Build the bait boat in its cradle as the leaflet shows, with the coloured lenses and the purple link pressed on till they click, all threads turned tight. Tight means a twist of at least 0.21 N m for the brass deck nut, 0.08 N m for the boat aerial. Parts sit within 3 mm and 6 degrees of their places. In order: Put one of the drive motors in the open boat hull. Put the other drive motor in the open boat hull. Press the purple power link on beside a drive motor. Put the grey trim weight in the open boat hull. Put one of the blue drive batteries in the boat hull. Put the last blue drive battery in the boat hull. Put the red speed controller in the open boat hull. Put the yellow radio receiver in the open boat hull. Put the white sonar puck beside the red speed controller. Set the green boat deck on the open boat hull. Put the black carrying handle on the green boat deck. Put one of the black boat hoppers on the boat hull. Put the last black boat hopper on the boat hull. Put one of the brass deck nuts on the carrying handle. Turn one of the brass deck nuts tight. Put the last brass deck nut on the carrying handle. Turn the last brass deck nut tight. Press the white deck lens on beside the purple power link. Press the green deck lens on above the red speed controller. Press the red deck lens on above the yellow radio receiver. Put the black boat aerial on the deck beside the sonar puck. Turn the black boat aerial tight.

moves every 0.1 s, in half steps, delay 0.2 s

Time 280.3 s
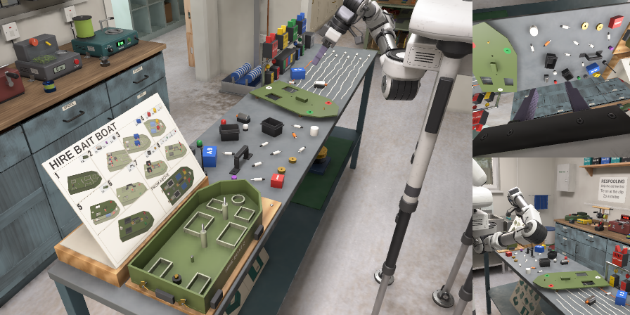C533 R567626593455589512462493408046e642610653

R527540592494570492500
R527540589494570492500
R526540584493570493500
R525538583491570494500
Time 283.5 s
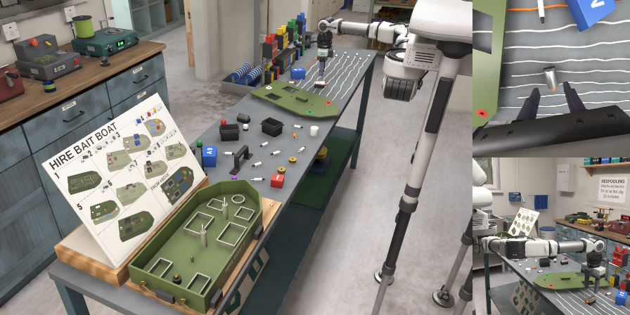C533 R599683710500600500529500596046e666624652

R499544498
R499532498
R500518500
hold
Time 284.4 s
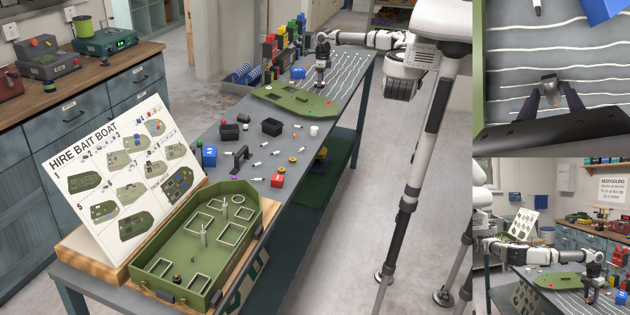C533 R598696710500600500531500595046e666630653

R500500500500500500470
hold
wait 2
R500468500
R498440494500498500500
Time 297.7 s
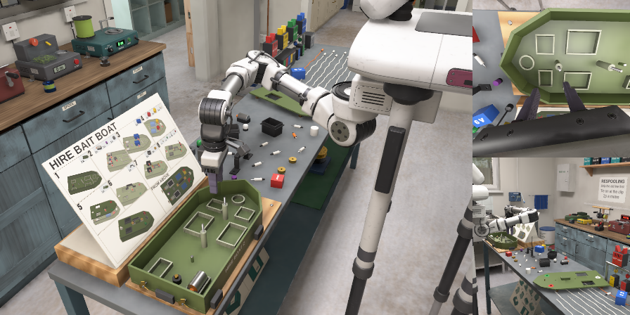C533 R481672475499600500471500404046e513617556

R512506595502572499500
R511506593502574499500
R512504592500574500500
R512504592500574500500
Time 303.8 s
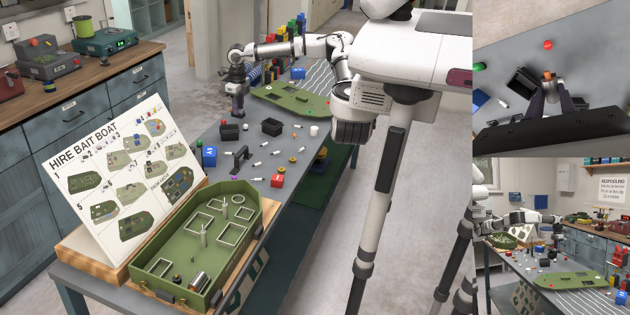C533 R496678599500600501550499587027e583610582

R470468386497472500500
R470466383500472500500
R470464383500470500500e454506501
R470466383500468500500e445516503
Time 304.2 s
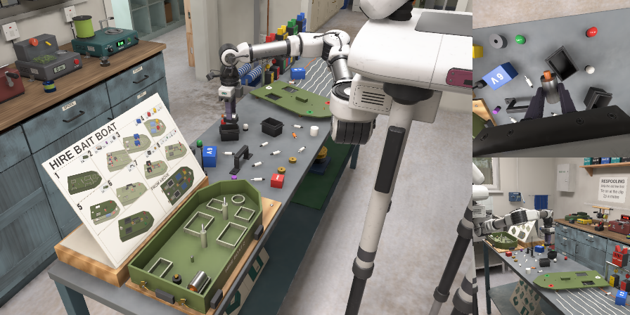C533 R489670574500600500532500595027e580609582

R468468385497468500500
R468466385497468500500
R470466383500466500500
R471466385500466500500
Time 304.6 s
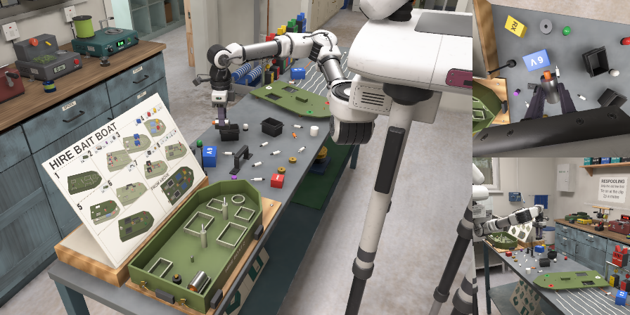C533 R483663549500600500509500600027e568609581

R470466383498466501500
R470470383498464501500e408508472
R470478383500464500500e399524469
R467494383500464500500
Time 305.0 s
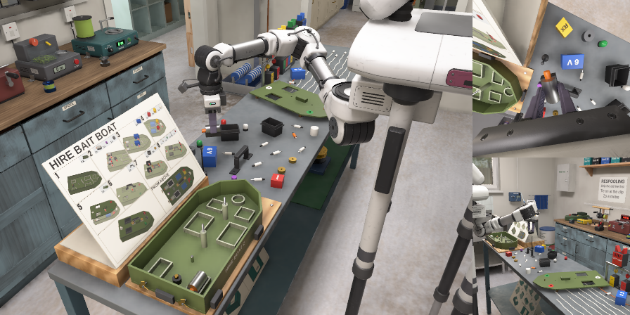C533 R476656524500600500483500599027e552604576

R469508382500464500500
R471516381500466500500
R471522381498466501500
R470526383498466501500
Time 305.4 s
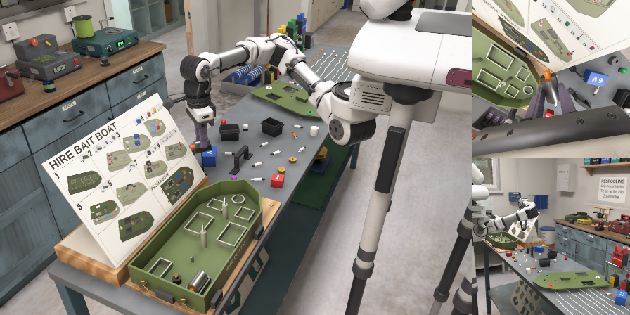C533 R469655499500600501457500590027e530607567

R470526383498468501500
R469524382500468500500
R469524382500470500500
R470526383498472501500
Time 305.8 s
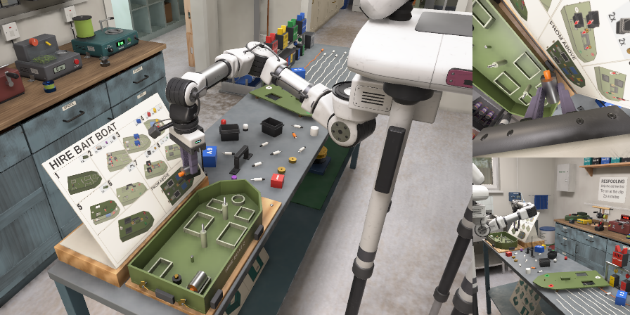C533 R462661473500600500436500577027e512609551

R470526383498472501500
R470524383500474500500
R470524383500476500500
R470526383498478501500
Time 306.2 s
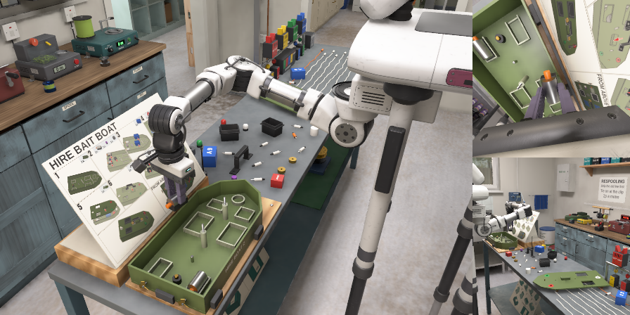C533 R455666448501600500421500561027e497612530

R471530388498480501500
R475546407500486503500
R482564431500490503500
R489564464
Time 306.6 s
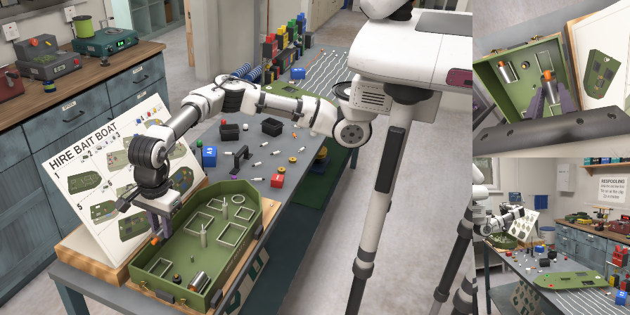C533 R449672423501600500412501548027e490617505

R495550489
R498528501
hold
hold
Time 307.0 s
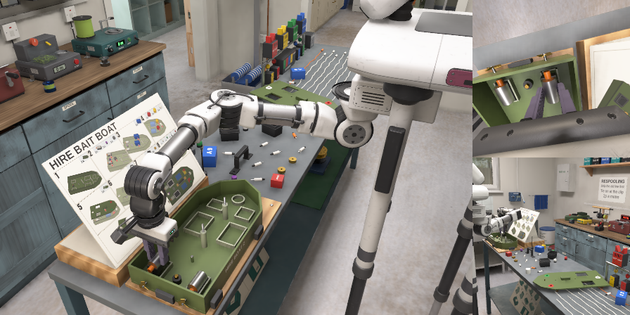C533 R447684416500600500411500545027e488624496

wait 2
R498504501
R500508503
R500512503
R500510500
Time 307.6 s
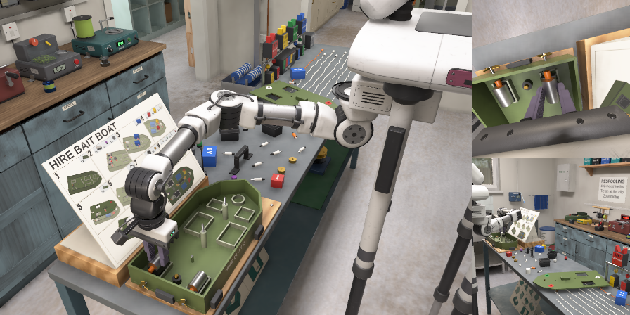C533 R447685416500600500411500546027e488625496

R500508500
hold
hold
hold
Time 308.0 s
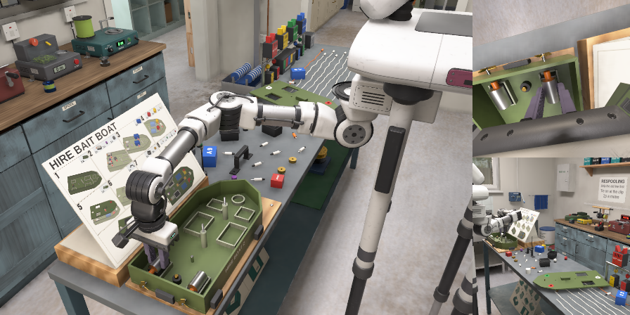C533 R447687416500600500411500546027e487626496

R500508500
R500516500
R500514500
R500508500499500498511
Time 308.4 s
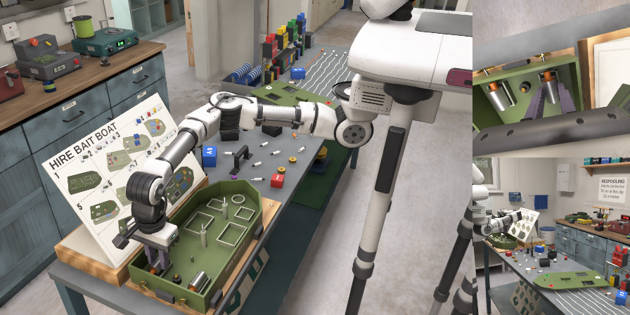C533 R447689416500600500411500546027e487626497

hold
hold
hold
hold
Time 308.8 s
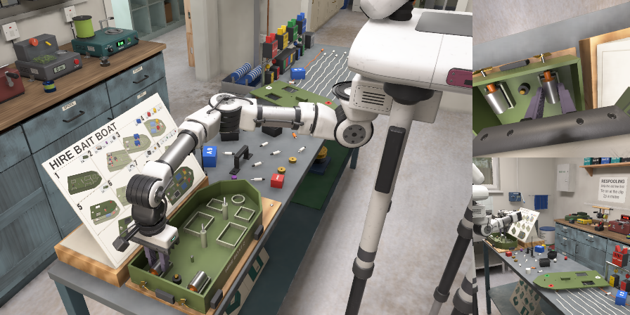C533 R447690416500600499411500546027e487627497

hold
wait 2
R500470500
R504440505
R513430532
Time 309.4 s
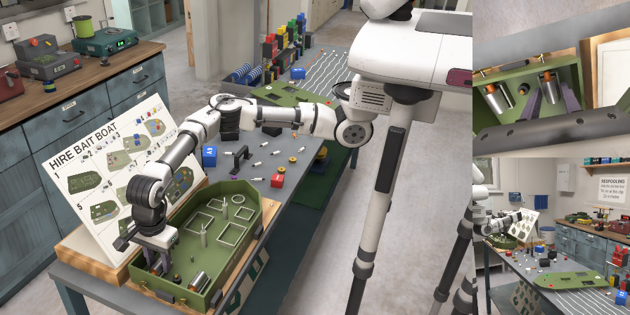C533 R447690416500600499411501546038e487628497

R528444566
R541468594500498500500
R550488610
R552498616e532496623
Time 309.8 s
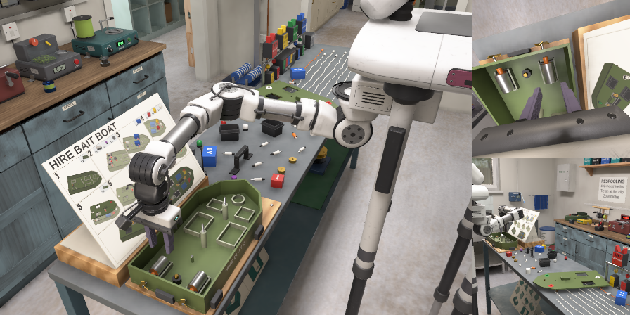C533 R450678423500600500411500545038e489620505

R553500617502498499496
R553500617
R553500617499498498500
R553500617499498498500
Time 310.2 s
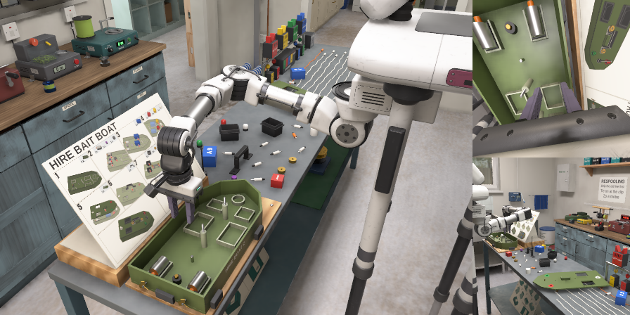C533 R461676448499600500410500544038e496618530

R553500617
R553502617502498499500
R553502617
R553506617500498497500
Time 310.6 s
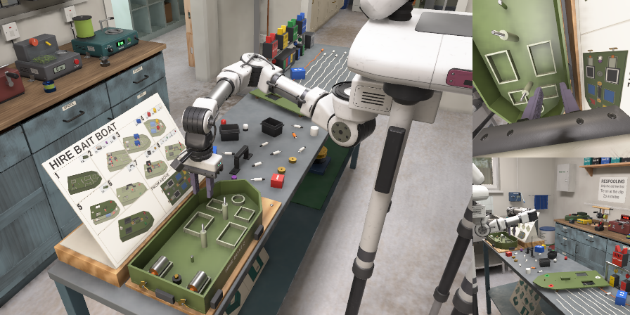C533 R473676472499600500410500543034e511617554

R552510616499498498500e610522581
R548518608500498500500e609528569
R542524596e600526553
R533524573
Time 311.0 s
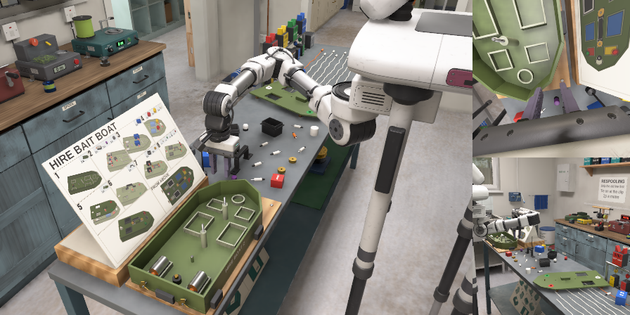C533 R485678497500600499409500542034e533620573

R524520550
R513512525
hold
hold
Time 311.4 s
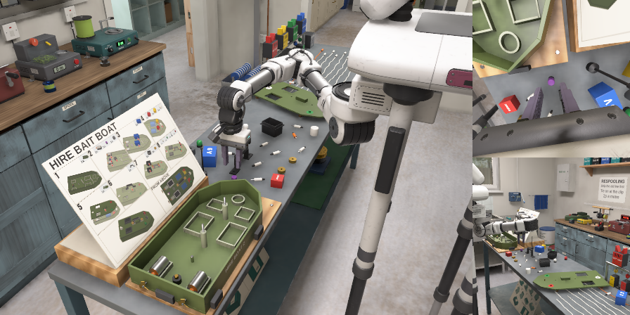C533 R492682514500600500409500541034e551624582

hold
R500522500
R502544499
R502554499500498500500
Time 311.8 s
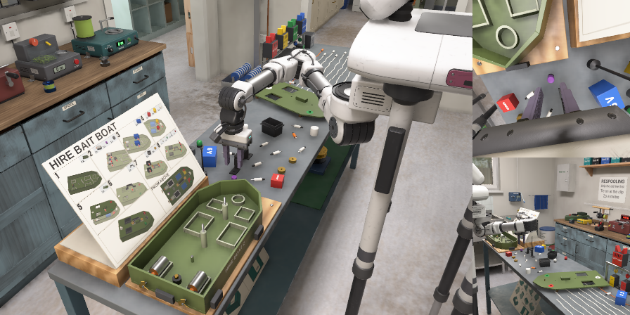C533 R493683515500600500409500541034e552625582

R502556499
R500548500
R500536500
R500520500
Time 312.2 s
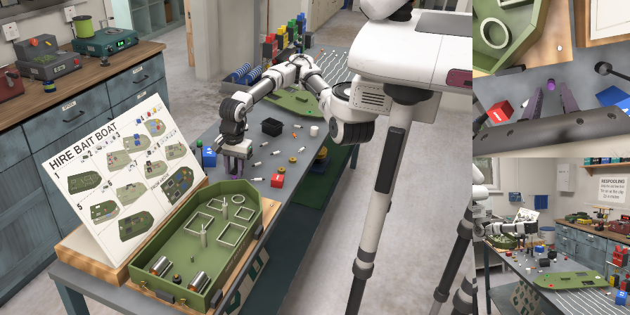C533 R493694514500600500409500540034e551630583

hold
hold
R500500500500500500466
hold
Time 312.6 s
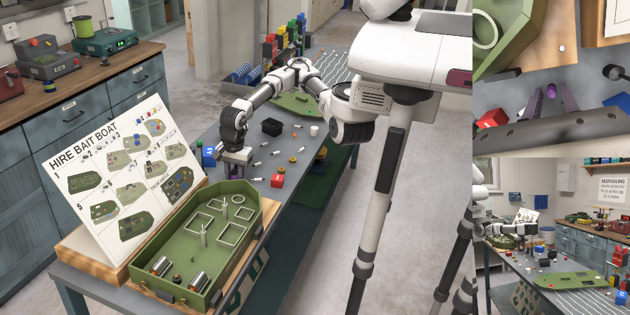C533 R493699514500600500409500540034e551632583

hold
hold
hold
hold
hold
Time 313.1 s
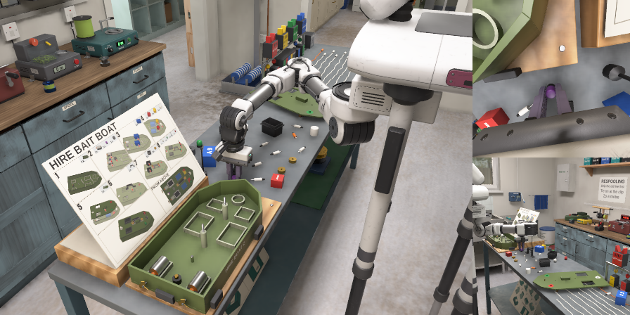C533 R493699514500600500409500540017e551632583

hold
R500468500
R498438497
R492426471
R481426442
R473428418500502500500
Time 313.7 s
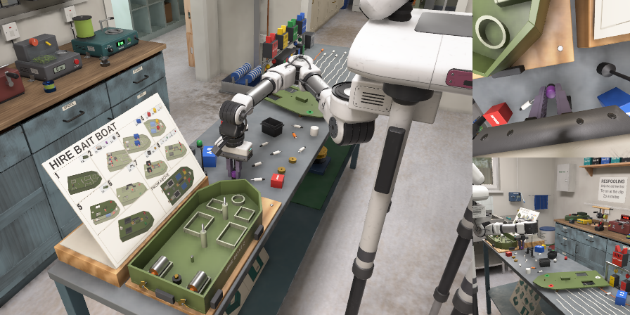C533 R493692514500600500409500540017e551629582

R469434406
R468454395
R465474387500502500500
R463486384e397488416
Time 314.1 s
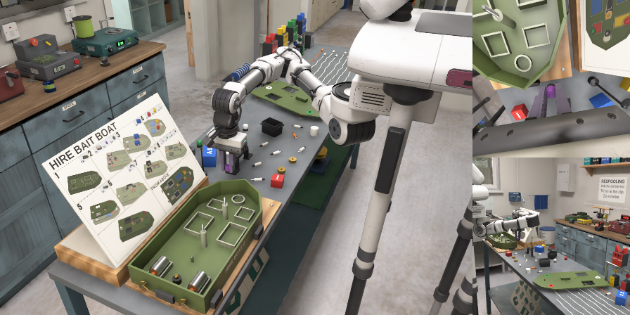C533 R488677498500600500409500541017e536619574

R462488382e406490410
R464488383500502500500
R464486383
R463486384498502501500
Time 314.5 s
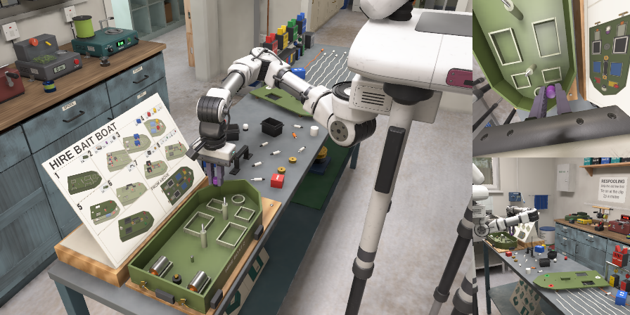C533 R480672474500600501409500542017e513615556

R462488382498502501500
R463498384
R464512385
R465532390500502503500
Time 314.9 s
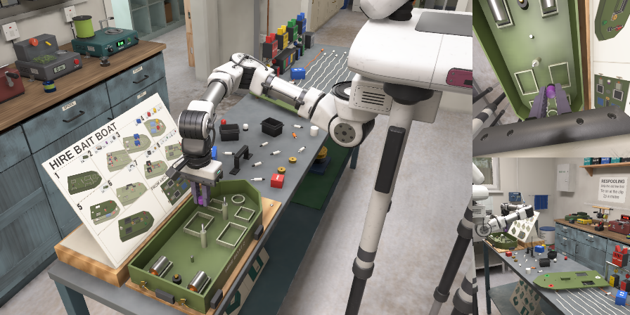C533 R471669448501600500410500544017e499612533

R465548394
R469552402498502501500
R471550415
R477542438
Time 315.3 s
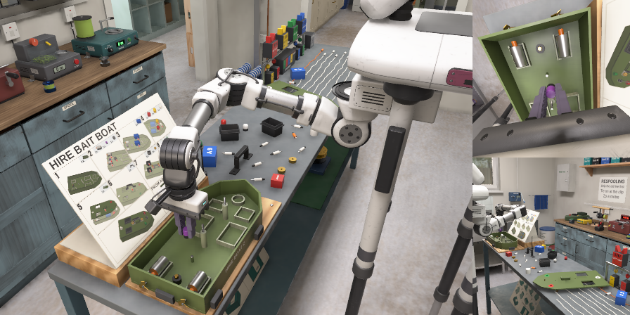C533 R464675424500600500411500545017e490616509

R485534459
R493520480
hold
hold
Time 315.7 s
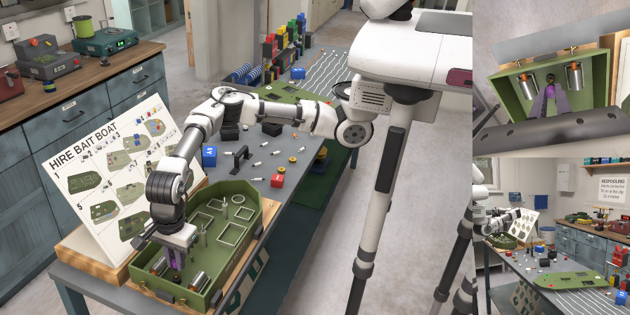C533 R459683409500600500411500545017e488622494

hold
R498500501
hold
hold
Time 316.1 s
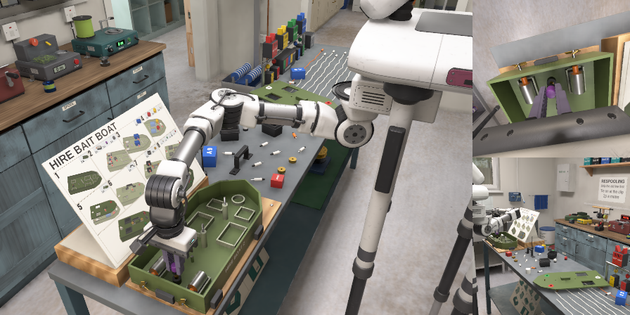C533 R459684408500600499411500545017e488622493

hold
R501512502
R501522502
R500520500
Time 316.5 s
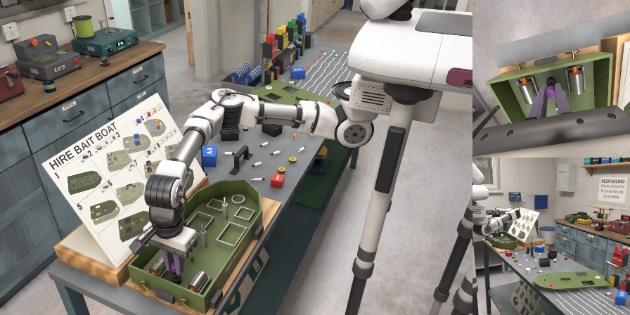C533 R458684408500600499411500545017e488622493

R500512500
R502506499
R500504500
hold
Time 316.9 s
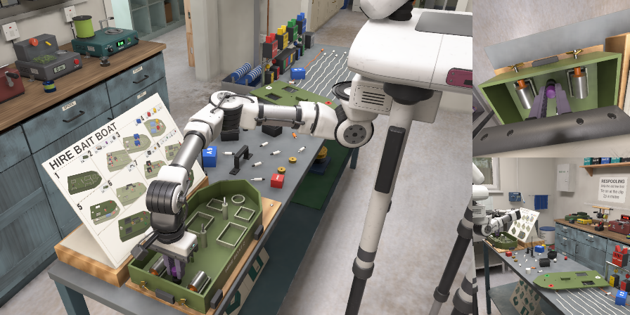C533 R459688409500600500411500545017e488624493

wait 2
R500502500
R500508500
R500512500
R502512499
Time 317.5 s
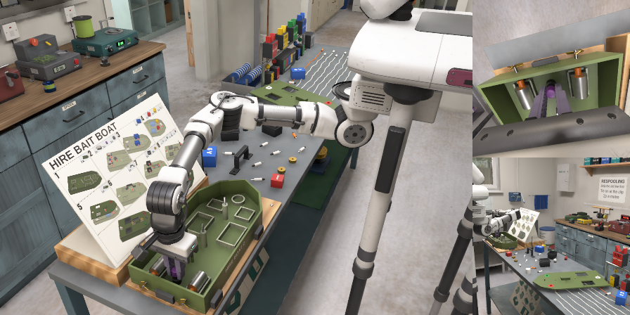C533 R459689409500600499411500545017e488625493

R500516500
R500520500502500499500
R500526500
R500528500
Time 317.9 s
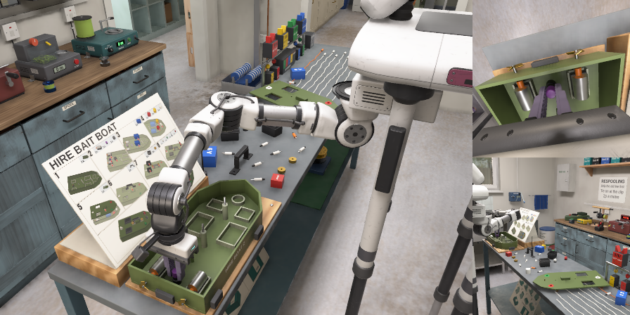C533 R459689409499600499411500545017e488625493

R499502498500500500500
R500502500
hold
hold
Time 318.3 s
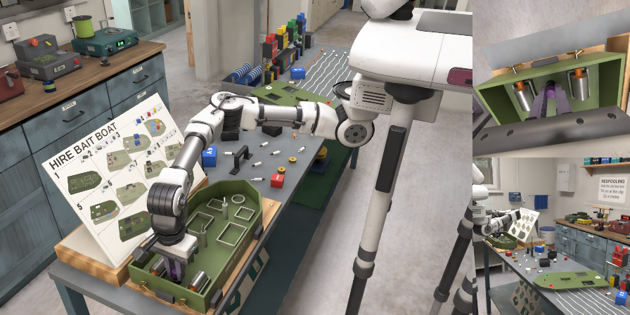C533 R458690409500600500411500545017e488625493

hold
hold
R502502499502500499510
R503502500502500499509
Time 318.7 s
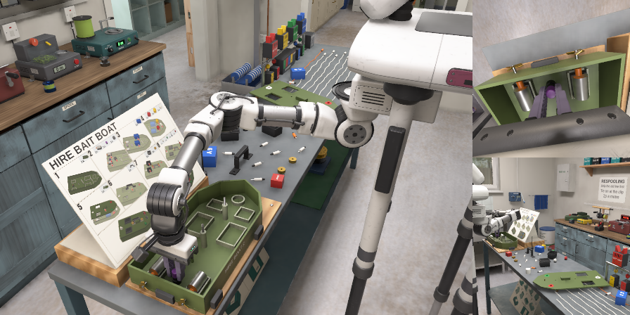C533 R458690408500600499411500545017e488625493

hold
hold
hold
hold
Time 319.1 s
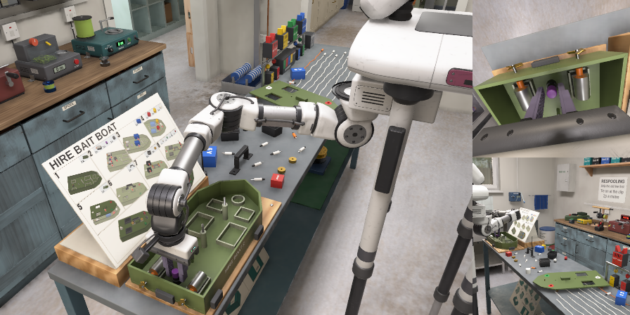C533 R459690409500600500411500545027e488625493

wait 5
R500470500
R500436503
R501412514
R505410534
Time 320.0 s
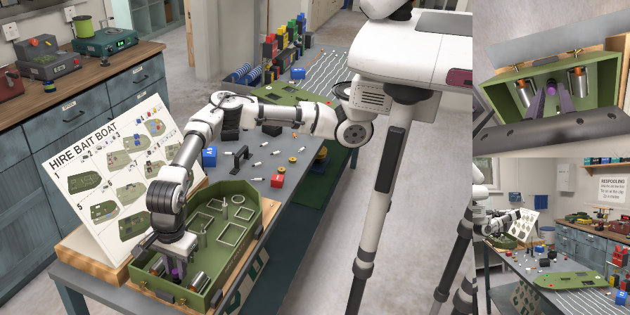C533 R459686409500600500411500545026e488624493

R512428571
R516454604
R517470623
R520478626499500498524
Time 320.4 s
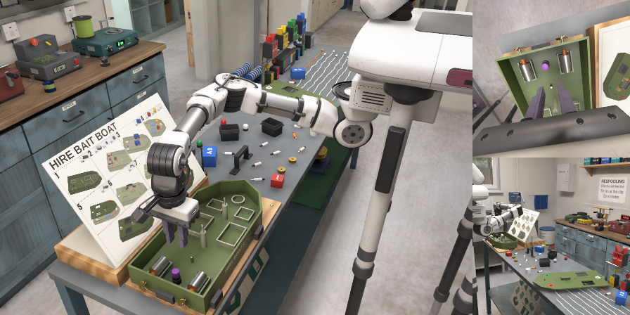C533 R461669420500600500411500545026e490615501

R523480627499498498500
R523480627
R521480628
R520480626
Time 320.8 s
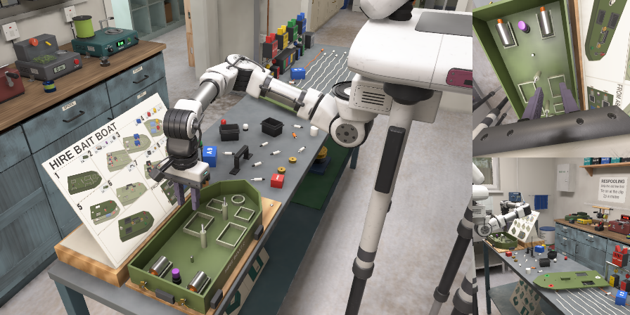C533 R466664447500600499410500544040e497610527

R518480628502498499500
R517480629e572508593
R511482628
R507482629
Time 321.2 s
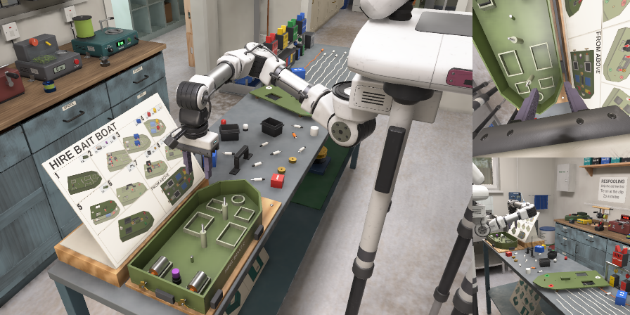C533 R470660474500600500410500543050e511609550

R501480628500498500500
R497480628
R489482629502498499500
R484482628
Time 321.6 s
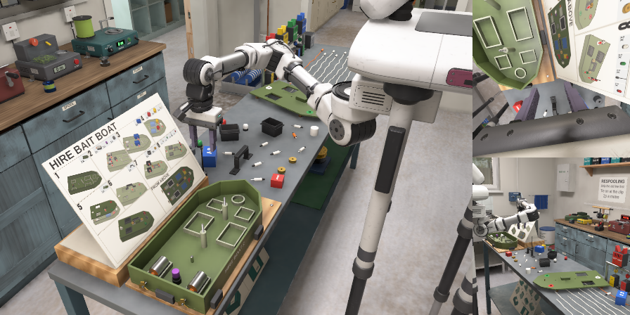C533 R471656498499600500410500543050e527611567

R477482625e552492524
R469486621500498500500e542482514
R465514612e525500511
R464546597
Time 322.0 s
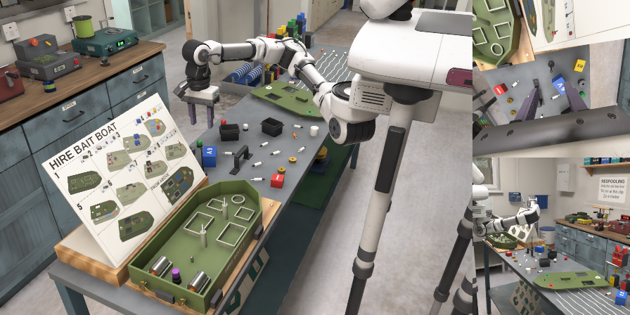C533 R468651529500600500409500542050e541613575

R463580581
R465598567
R465600557
R466592549
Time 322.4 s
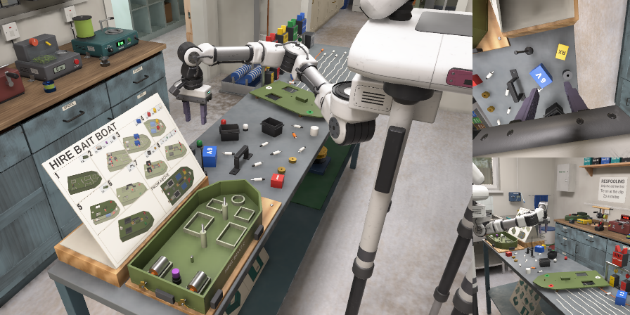C533 R461660547500600499409500541050e544617578

R473574537502498499500
R480552524
R489526513
hold
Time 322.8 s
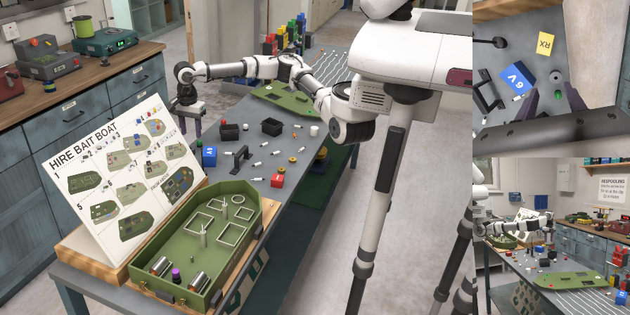C533 R454680559501600500409501541050e541627579

hold
hold
R497520500
R496540501
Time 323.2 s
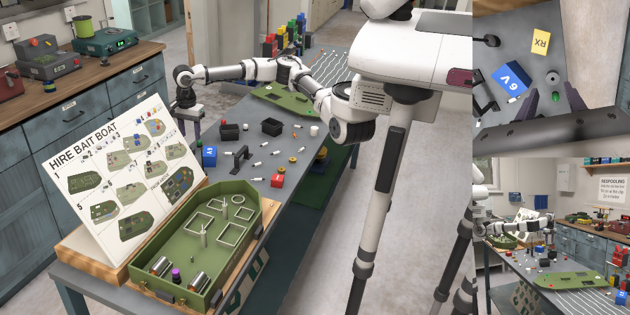C533 R453682560501600500409500540050e540628578

R496554501
R497554500
R500548500
R502536499
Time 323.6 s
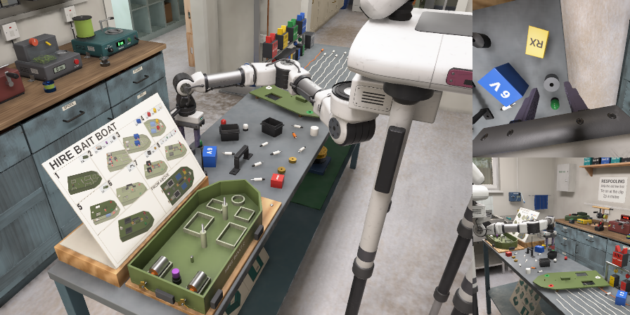C533 R452691560501600500409500540050e540632578

R500520500
hold
hold
R500500500500500500460
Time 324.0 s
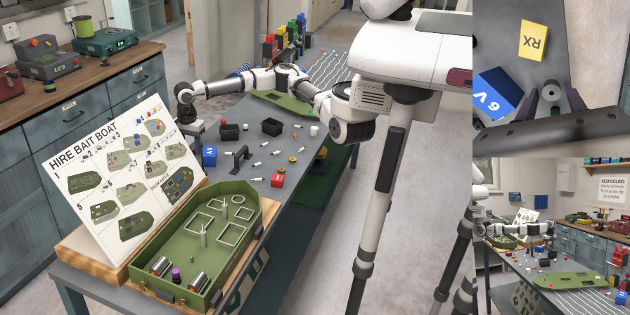C533 R452698560500600500409500541050e540636579

R500500500500500500460
R500500500500500500460
hold
R500498500500500500464
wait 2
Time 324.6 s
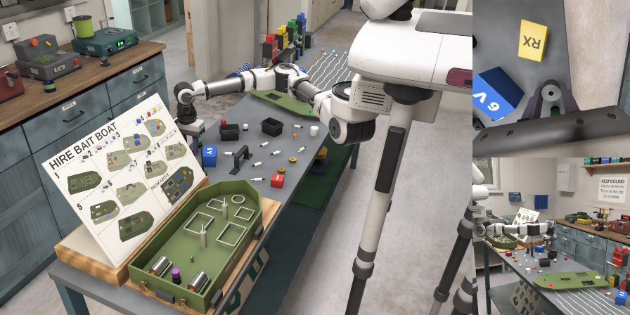C533 R452698560500600500409500541034e539636579

hold
hold
R500500500
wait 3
R500468500
R503436498
R514416485
R527410468
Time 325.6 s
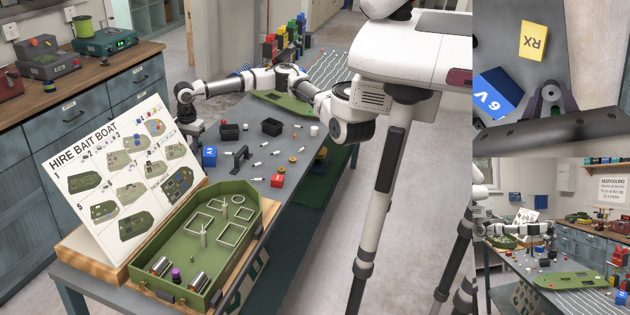C533 R452695560500600500409500541033e540635579

R534402455498502501500
R538396450
R537394449
R533398444e506452491
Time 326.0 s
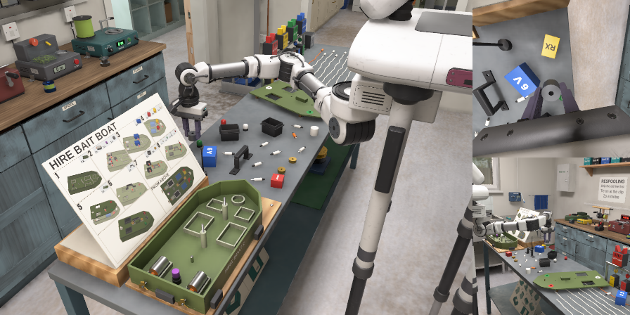C533 R457676554500600500409500541033e543624579

R537414429
R540438412
R539472397
R534502387500502500500
